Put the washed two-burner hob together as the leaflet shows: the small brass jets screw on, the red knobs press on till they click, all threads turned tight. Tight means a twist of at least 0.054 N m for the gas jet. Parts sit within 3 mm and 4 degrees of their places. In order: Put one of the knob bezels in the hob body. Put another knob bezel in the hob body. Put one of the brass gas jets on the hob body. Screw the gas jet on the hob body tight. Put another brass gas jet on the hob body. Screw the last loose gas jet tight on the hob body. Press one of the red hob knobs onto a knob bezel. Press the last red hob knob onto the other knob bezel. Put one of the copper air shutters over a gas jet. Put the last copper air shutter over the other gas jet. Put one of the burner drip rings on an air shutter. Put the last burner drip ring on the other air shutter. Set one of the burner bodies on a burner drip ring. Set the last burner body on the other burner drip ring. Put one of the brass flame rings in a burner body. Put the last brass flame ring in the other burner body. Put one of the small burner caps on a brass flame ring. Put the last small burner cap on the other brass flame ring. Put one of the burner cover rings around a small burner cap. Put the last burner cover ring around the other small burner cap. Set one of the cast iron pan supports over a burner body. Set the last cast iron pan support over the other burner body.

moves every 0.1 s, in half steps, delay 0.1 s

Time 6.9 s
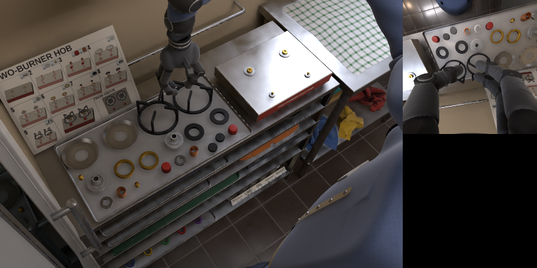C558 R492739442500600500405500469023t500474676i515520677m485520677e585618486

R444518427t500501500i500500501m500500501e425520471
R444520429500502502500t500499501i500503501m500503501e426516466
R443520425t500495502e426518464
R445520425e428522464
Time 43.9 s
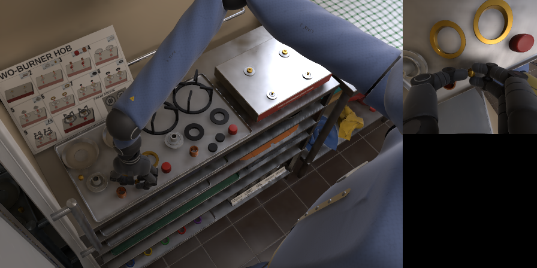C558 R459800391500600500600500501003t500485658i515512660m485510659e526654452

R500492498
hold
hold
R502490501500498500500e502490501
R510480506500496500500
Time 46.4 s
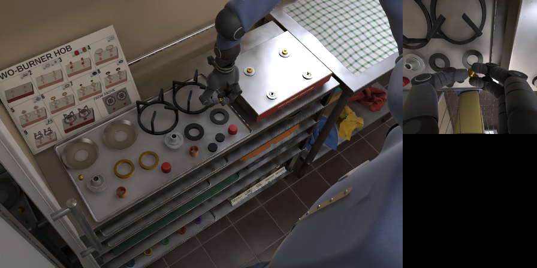C558 R529780462499600500588501548002t500486658i515512660m485509659e607625495

R581492579502486500500i500496498e601498511
R580492577502484500500e600496507
R578494576500484498500e594504504
R573492575501486498500e609534509
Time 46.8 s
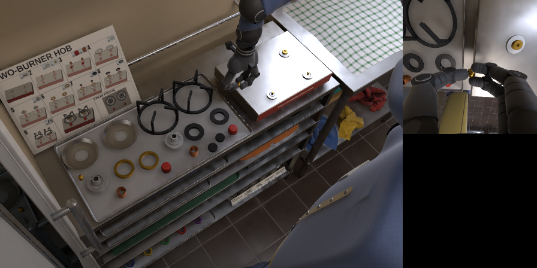C558 R546779479499600500582501558002t500486658i515512660m485508659e629623497

R576494576502486500500e628568511
R578496578502486500500e635586507
R579496580501486498500e628590500
R578496578501486498500e616586493
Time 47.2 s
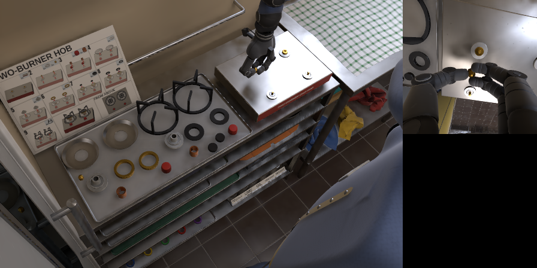C558 R562778496499600499575501566001t500486658i515512660m485508659e655634498

R576496578502486500500e602578486
R578498578502486500500e584554482
R578500576501486498500e566530482
R573500575501486498500e550512484
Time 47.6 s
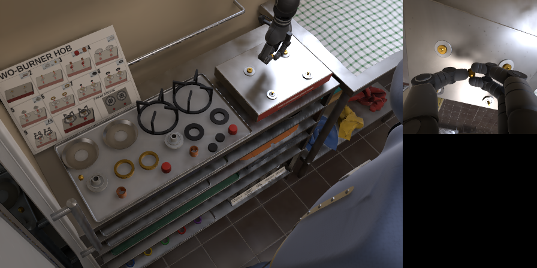C558 R577778511499600499569501573001t500486658i515512660m485508659e677649495

R562502563502486500500
R549506550502484500500
R529510528502488500500
R510514508502494500500
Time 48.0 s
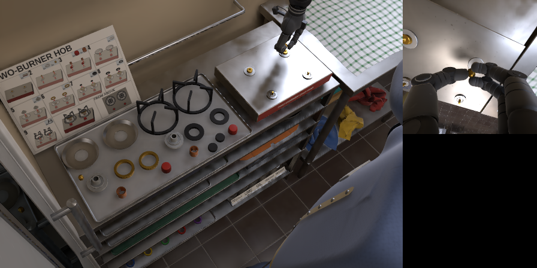C558 R593779527499600499559501581001t500486658i515512660m485508659e687652492

R501510498
R499502496502498500500
hold
R499496496502500500500
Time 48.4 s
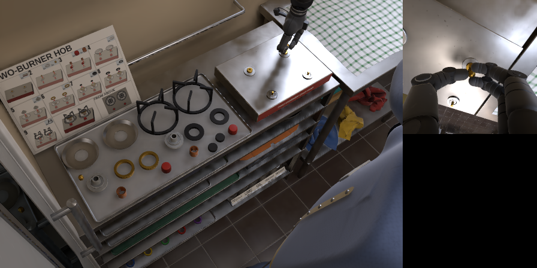C558 R594782528500600499557501582001t500486658i515512660m485508659e687653492

hold
hold
hold
hold
hold
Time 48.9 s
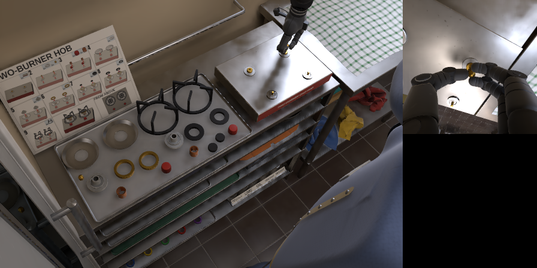C558 R594782528500600500557500582001t500486658i515512660m485508659e687653492

R500494498
hold
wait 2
R499502494
R499508494
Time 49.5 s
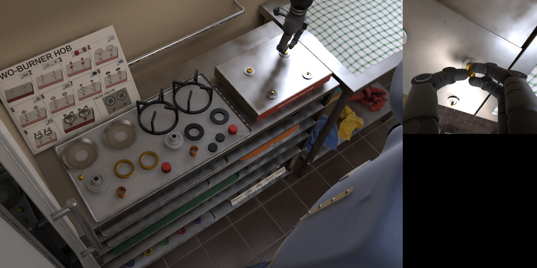C558 R594782529500600500557500582001t500486658i515512660m485508659e687652492

R501510494
R501510496
R501508496e500518502
R500508498e500522502
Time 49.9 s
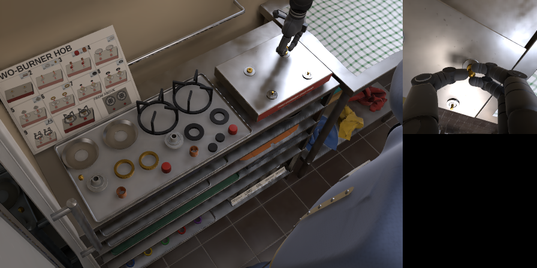C558 R594784528500600500557500582001t500486658i515512660m485508659e687653492

R501506498
R499504496
hold
hold
R501500496t500504498i500496498m500498500
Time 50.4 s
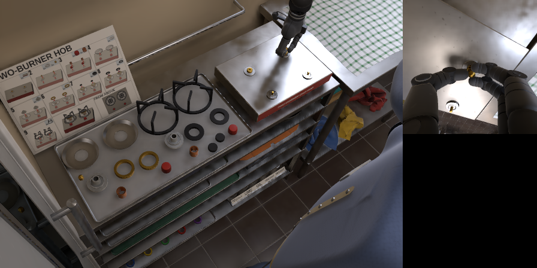C558 R594786528500600500557500582001t500486658i515511660m485508659e687656492

R501502496500504500500i500495498
R501502498500522500500
R500500498498546500500t500504498m500498499
R500500498498572500500
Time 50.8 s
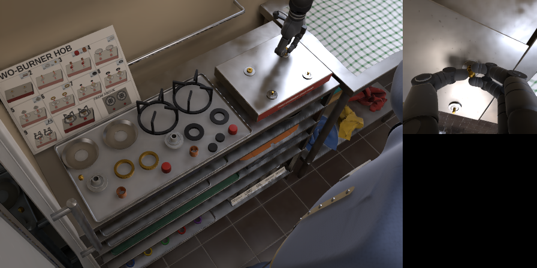C558 R594786528500600500565500576001t500486658i515511660m485508659e687656492

R500502498500592500500
R500502498500602500500e494508501
R500500498500602500500
R501500498500602500500
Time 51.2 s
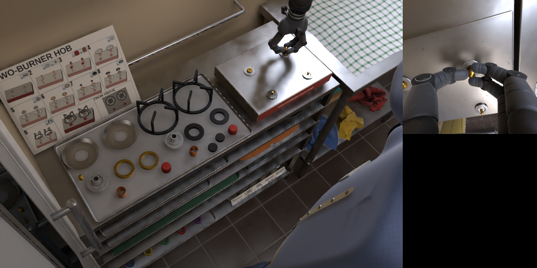C558 R594786529500600500598500521001t500486658i515511659m485508659e687658492

R501500498498604500500
R501502498498604500500e497508503
R501500498500602500500
R501500498500604500500
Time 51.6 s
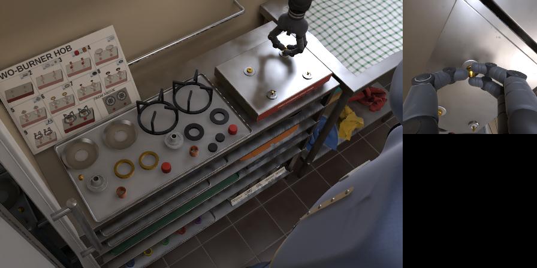C558 R594786529500600500586500450001t500486658i515511660m485508659e687660492

R503502497500602500500
R503500497500602500500e500510498
R503500495500602500500
R503500495500602502500
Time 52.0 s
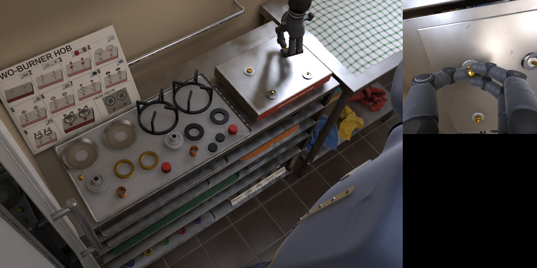C558 R594786529500600500530500405001t500486658i515510659m485508659e688661492

R503500495500602502500e503506497
R503500495500604500500
R503500495500602500500
R502500493500600500500
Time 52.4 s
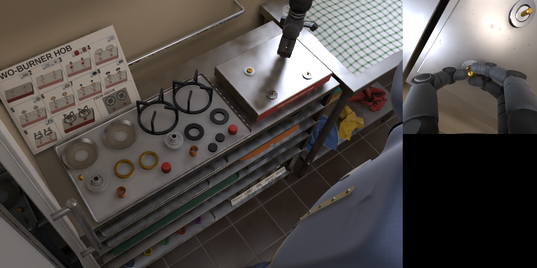C558 R594786529500600500458500409001t500486658i515510660m485508659e689662492

R502500493500598500500e502506500
R502500493500598500500
R501500494500598500500
R501500494500598500500
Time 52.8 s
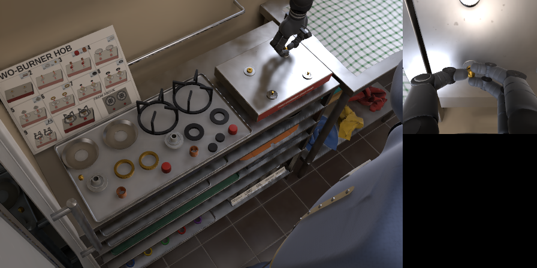C558 R595786529500600500409500459001t500486658i515510660m485508659e690664492

R501500494500598500500e500504500
R500500492500598500500
R500500492502598500500
R501500494502598500500
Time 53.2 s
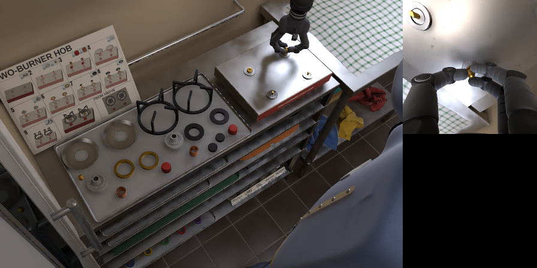C558 R595786529500600499402500519001t500486658i515510660m485508659e690665491

R499500494500598500500e497506503
R497500495500596500500
R497498495500598500500
R497500495500598500500
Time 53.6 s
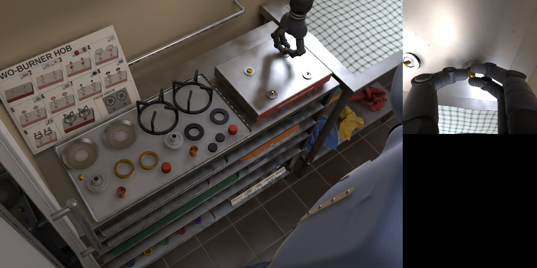C558 R595787528500600500444500583000t500486658i515510660m485508659e690666491

R497500497500586502500e497504503
R497500497500566500500
R499498496500542500500
hold
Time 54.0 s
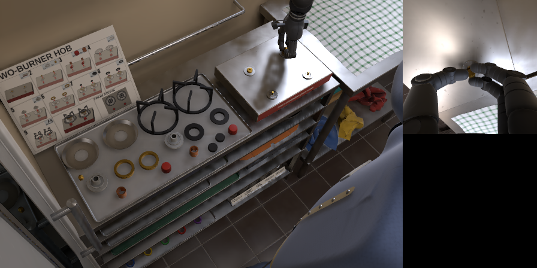C558 R594787528500600500496500600000t500486658i515510660m485508659e690667491

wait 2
Rt500502499i500498499
R500500498500498500500t500501500i500499500m500499500
R500500498500494500500t500499500i500501500m500501500
R499500496500490500500t500497500i500503500m500503500
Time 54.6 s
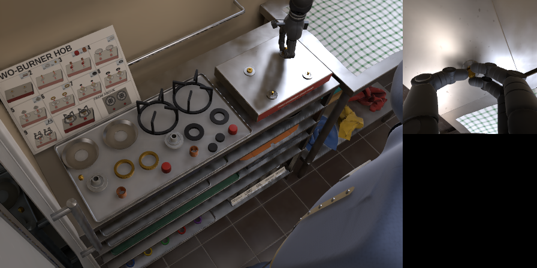C558 R594787528500600500499500600001t500486658i515510660m485508659e690667491

R499500496500474500500t500496500i500504500m500505500
R501498498500454500500t500496500i500504500
R501496498502428500500t500499500i500503500m500504501
R501494498502410500500i500503500m500503500e500494500
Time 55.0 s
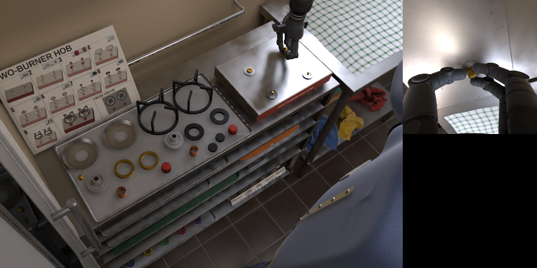C558 R595787528500600500475500597009t500482658i515514660m485512659e690667491

R501496498500404500500i500501500m500502500
R500496498500402500500
R500496500500402500500e493496506
R500496500500400500500i500501500m500501500
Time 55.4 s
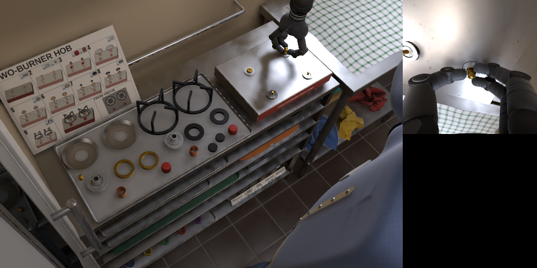C558 R595787528500600500418500557010t500482658i515516660m485514659e691666491

R502496500500402500500
R501496498502402500500e497496503
R500496500502400500500
R498496499502400500500
